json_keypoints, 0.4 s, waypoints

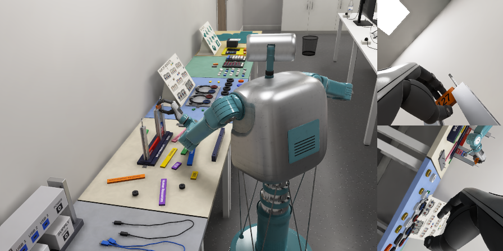R 549 -413 133, 93 -17 -32, 17 98 -1, 27, tips 15 17 124, 15 76 125, 7 44 74. L 653 277 217, 70 71 1, 0 1 -100, 22, tips 15 -28 124, 21 -65 125, 4 -65 125. Base. Camera -947 973 1005, 78 -42 -47, -51 -86 -6
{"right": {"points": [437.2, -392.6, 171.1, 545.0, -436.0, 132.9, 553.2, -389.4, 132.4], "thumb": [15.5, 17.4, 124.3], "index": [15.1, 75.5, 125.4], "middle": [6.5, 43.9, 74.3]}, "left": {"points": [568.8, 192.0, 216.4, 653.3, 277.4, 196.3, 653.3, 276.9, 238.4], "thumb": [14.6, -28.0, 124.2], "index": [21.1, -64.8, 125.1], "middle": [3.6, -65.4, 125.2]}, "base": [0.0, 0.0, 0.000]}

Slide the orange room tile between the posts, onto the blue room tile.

{"right": {"points": [437.3, -392.5, 171.0, 545.1, -435.8, 132.7, 553.2, -389.5, 132.2], "thumb": [15.9, 18.0, 124.2], "index": [16.0, 76.0, 125.4], "middle": [6.5, 43.9, 74.4]}, "left": {"points": [568.8, 191.7, 172.4, 652.9, 276.6, 154.9, 653.7, 277.1, 181.9], "thumb": [16.2, -48.0, 118.2], "index": [20.6, -52.6, 121.7], "middle": [4.3, -59.9, 123.3]}, "base": [0.1, -0.1, 0.000]}
